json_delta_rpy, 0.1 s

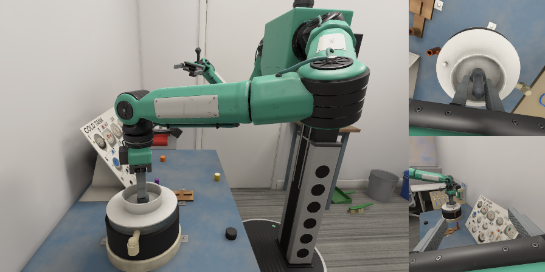R 515 -222 432, 44 89 -8, 88 -42 21, 110. L 593 465 164, 1 -1 -100, -26 97 -1, 27. Base. Camera 466 941 471, -5 -95 -32, -100 4 4

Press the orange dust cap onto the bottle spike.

{"left": {"position": {"x": 0.1, "y": 0.0, "z": 11.8}}}
